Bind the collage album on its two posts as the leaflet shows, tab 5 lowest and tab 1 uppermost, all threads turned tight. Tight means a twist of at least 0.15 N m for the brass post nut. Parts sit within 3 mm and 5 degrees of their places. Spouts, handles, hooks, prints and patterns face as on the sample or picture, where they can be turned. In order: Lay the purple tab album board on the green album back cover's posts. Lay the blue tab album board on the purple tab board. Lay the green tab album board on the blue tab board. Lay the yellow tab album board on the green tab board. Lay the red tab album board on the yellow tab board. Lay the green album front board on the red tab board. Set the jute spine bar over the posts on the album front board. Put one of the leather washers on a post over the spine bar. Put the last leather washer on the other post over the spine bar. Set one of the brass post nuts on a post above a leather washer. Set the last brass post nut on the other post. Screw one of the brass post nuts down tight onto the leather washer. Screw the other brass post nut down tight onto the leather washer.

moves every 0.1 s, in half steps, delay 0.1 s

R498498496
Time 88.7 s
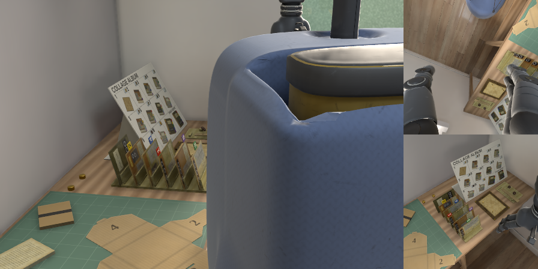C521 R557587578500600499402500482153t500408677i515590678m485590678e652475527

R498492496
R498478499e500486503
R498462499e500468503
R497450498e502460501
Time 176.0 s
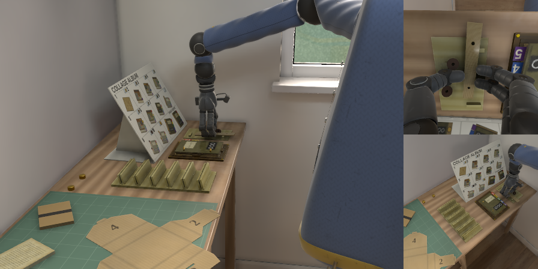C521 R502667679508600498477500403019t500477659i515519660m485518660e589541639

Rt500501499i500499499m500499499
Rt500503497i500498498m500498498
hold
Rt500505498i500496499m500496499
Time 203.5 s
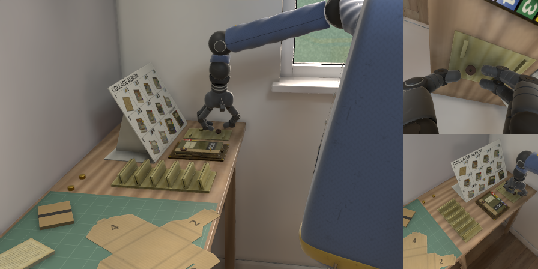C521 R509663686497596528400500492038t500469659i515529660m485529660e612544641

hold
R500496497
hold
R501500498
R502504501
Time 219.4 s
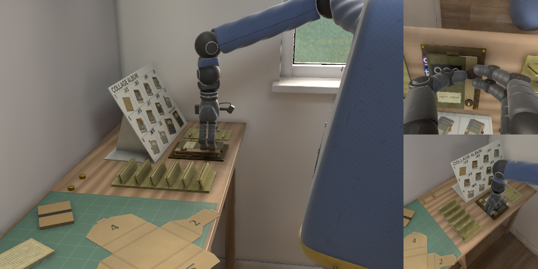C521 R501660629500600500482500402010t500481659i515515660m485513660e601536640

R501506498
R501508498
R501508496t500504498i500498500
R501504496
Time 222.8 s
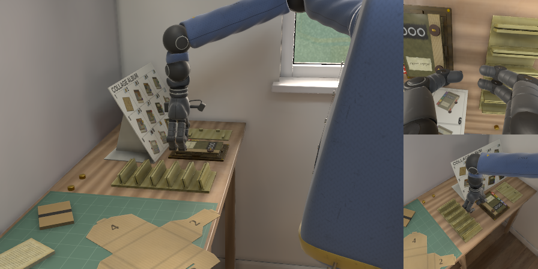C521 R474652609501600500482500402031t500473658i515526660m485526660e575530635

R416482439i500501500e409486466
R415486443e411498465
R410490449e410504462
R405494455e414506460
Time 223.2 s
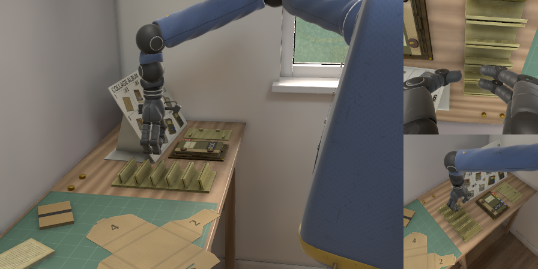C521 R455649596501600500482501402034t500471658i515527660m485527660e554525627

R402498463e411512455
R400502475500502503500e415514453
R400508482
R399512492
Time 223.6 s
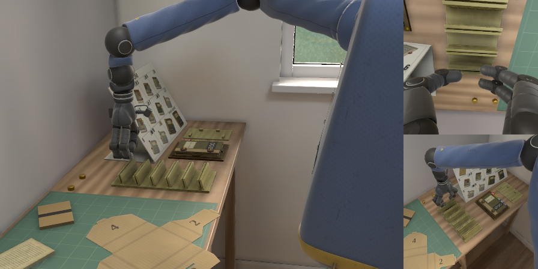C521 R433650589501600500481500402034t500471658i515527660m485527660e534526616

R399516499
R399518505
R403520507
R413526507e419536425
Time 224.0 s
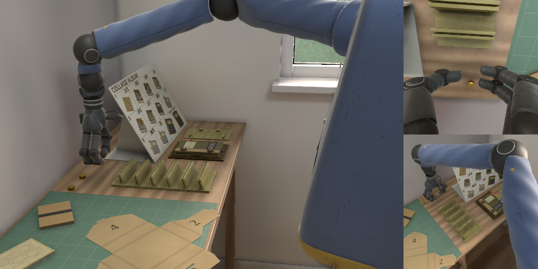C521 R410654589501600499481500402034t500471658i515527660m485527660e515532603

R428534504
R455532502
R484530500
R500516503
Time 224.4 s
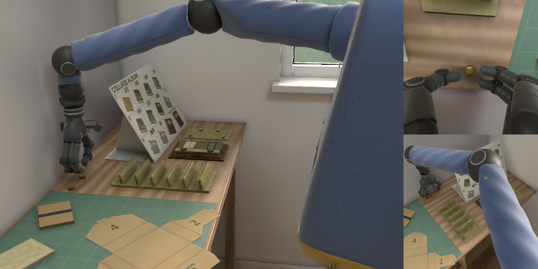C521 R396661590501600500481500402034t500471658i515527660m485527660e501539589

hold
R502498497
hold
hold
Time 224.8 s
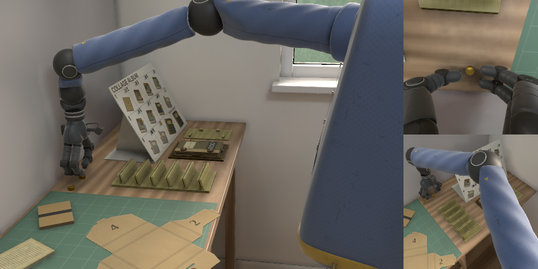C521 R396663590500600500481500402034t500471658i515527660m485527660e501541589

hold
R503498500
hold
hold
hold
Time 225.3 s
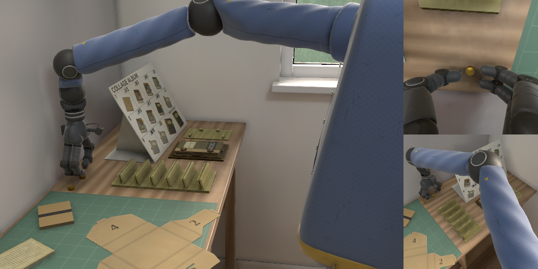C521 R397663591500600500481500402034t500471658i515527660m485527660e501541589

R501500498
R503502500
R502506501
R502506501
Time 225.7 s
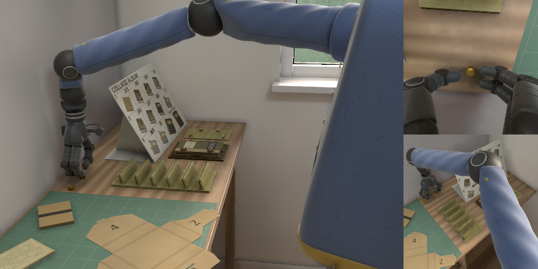C521 R397664591500600500481500402034t500471658i515527660m485527660e501541590

R503506500
R501506498
R501508498
R501508498
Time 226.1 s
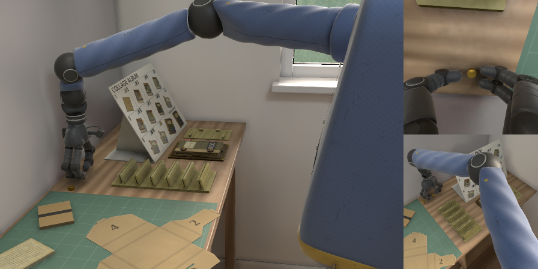C521 R397666591500600500481500402034t500471658i515527660m485527660e501543589

R501506498500500500500
R500506497
R501506496
R502506497
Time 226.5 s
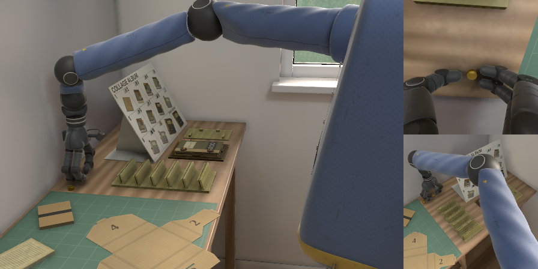C521 R397669591500600500481500402034t500471658i515527660m485527660e501544589

R501506498
R501508498
R501496498
hold
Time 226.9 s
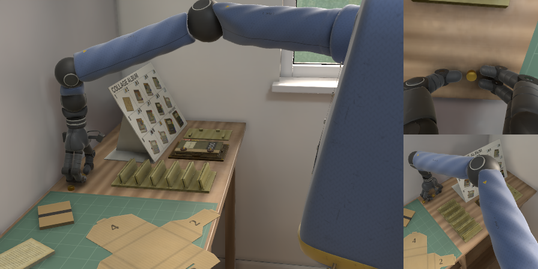C521 R397669591500600500481500402034t500471658i515527660m485527660e500545589

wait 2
R502496497
hold
R501494498t500501500
R501488498t500503499i500498499m500498499
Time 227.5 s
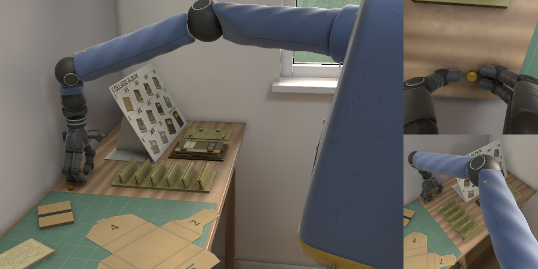C521 R397669591500600500481500402034t500471658i515527660m485527660e501545589

R502486497t500504500i500497500m500497500
Rt500505500i500495500m500495500
R500496497m500495500
Ri500495500m500495500
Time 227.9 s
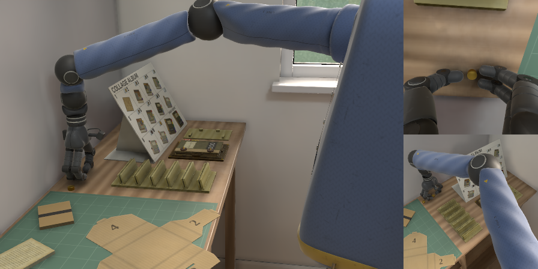C521 R397668592500600500481500402028t500475658i515525660m485525660e501544590

Rt500502500i500495500m500495500
Rt500502500i500495500m500495500
Rt500503500i500495500m500495500
Rt500504500i500495500m500495500
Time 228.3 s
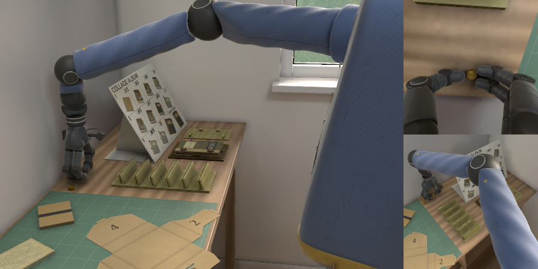C521 R397668592500600500481500402019t500478658i515519660m485519660e501544589

Rt500504500i500495500m500495500
Rt500504500i500495500m500495500
Rt500504500i500495500m500495500
Rt500504500i500495500m500495500
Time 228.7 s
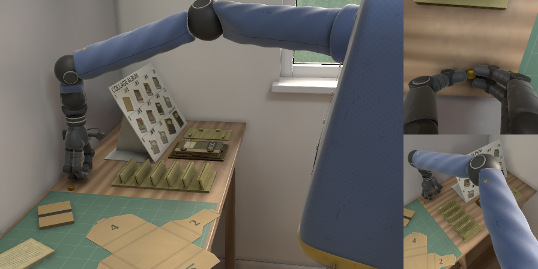C521 R397668592500600500481500402010t500482659i515514660m485513660e501544589

Rt500499500i500501500m500495500
Rt500501499i500499499m500499499
Rt500503498i500497498m500498498
hold
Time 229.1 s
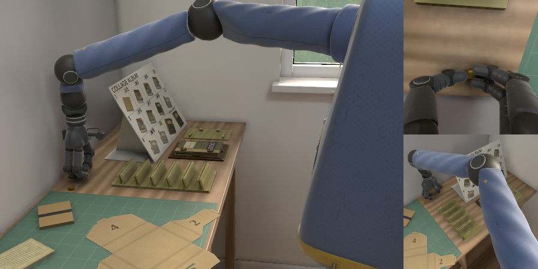C521 R397667592500600500481500402007t500482659i515513660m485510661e501544589

Rt500504498i500496498
Ri500495498m500498499
hold
Rt500504498
hold
R502492497
R502480497
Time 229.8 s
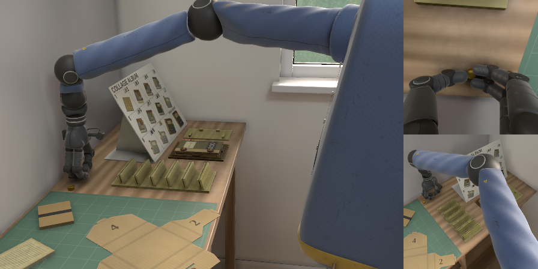C521 R397667592500600500481500402007t500483658i515513661m485510660e501544589

R510468497
R525462494
R546460493
R572458493
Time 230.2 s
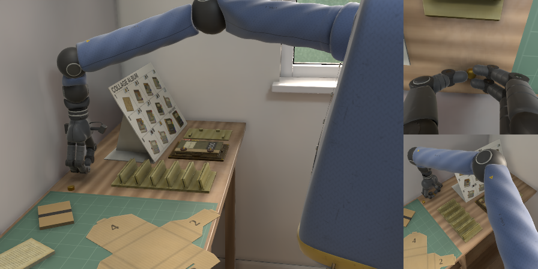C521 R400661591500600500481500402007t500483659i515513661m485510660e504540593

R587456493t500505498i500495497
R594454491i500494497m500497499e571464559
R596454492t500506497m500497498e572466554
R597456493e574472551
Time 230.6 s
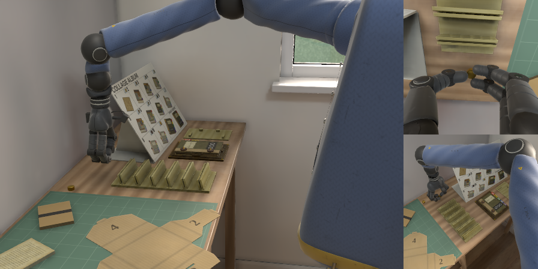C521 R420652590499600501481501402006t500483659i515513661m485510660e520531607

R598462501e578476549
R601468511
R601476521e580470541
R599484530e581460533
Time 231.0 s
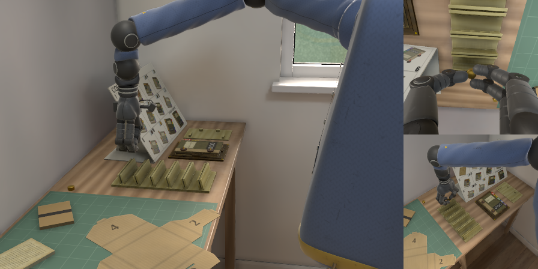C521 R441645592499600501481500402006t500483659i515513661m485509659e539525619

R595490537i500493496m500499500e581476533
R595500545e585498537
R591506552e587506536
R588512557500498497500
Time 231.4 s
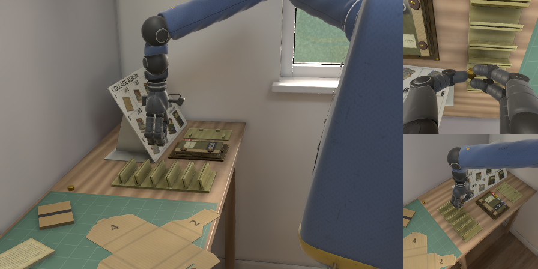C521 R462644601499600500481500402006t500483659i515513661m485509659e558518627

R585512557
R585512557
R585512557e587514523
R584510559e588524521
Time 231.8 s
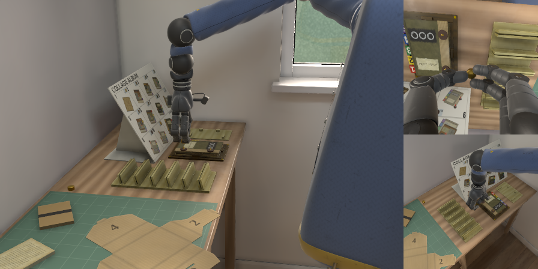C521 R481647615500600500482500402006t500483659i515513661m485509659e578521634

R577510554
R569512545
R549508531
R528508517
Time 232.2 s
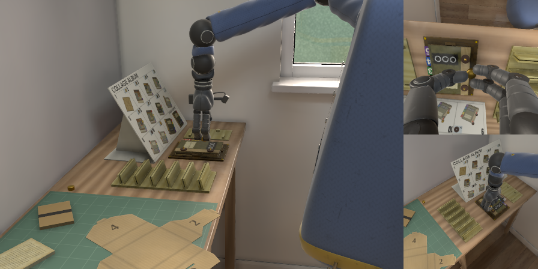C521 R497650626500600500482500402006t500483659i515513661m485509659e597526638

R512510507
R506512502
R503508500i500492495
R501502498
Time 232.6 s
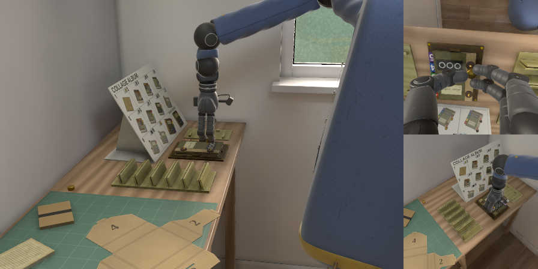C521 R500653629500600500482500402006t500483659i515513661m485509659e600528639

hold
hold
Rm500500501
hold
R498496496
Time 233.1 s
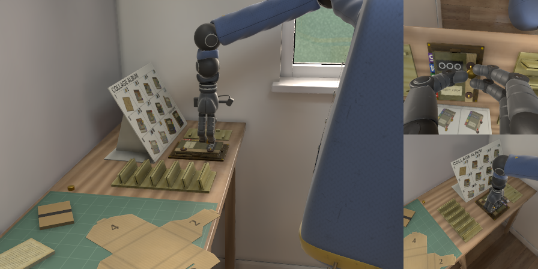C521 R500653629500600500482500402006t500483659i515513661m485509660e600528639

hold
hold
hold
R502498497
R502502497
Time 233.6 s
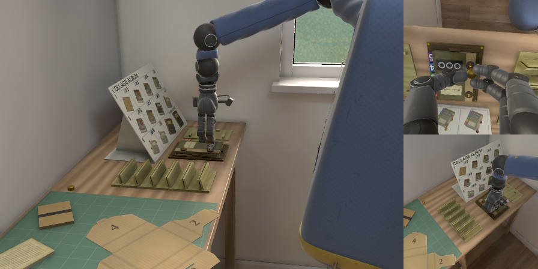C521 R500653629500600500482500402006t500483659i515513661m485509660e600528639

R504506498
R504506498501500498500
R504506498
R502506497
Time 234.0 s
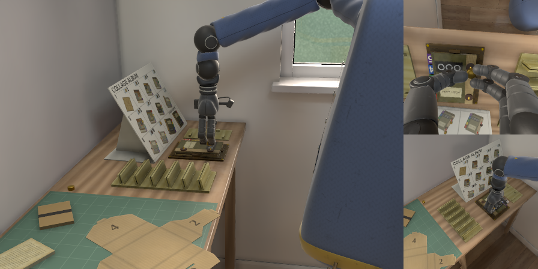C521 R500655629501600500482500402006t500483659i515513661m485509660e600529639

R502506497
R501506498
R501506498
R500506497
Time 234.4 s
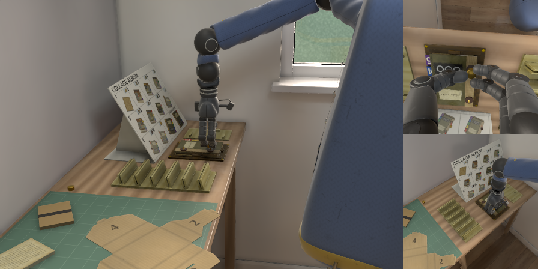C521 R501658629501600500482501402006t500483659i515513661m485509660e600530639

R500506497e488500498
R500506497i500491494e488500498
R500506497500500500500e494508501
R500496497e502506501
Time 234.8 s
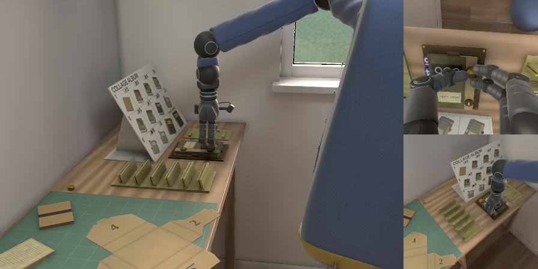C521 R501660629501600500482501402006t500483659i515513661m485509660e598530639

Re496500499
hold
hold
hold
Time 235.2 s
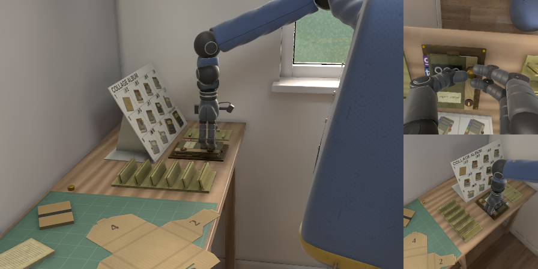C521 R501660629501600500482500402006t500483659i515513661m485509660e598529639

hold
R500496497500504500500
R500496497500518500500
R500496497500536500500
R500496497502560501500
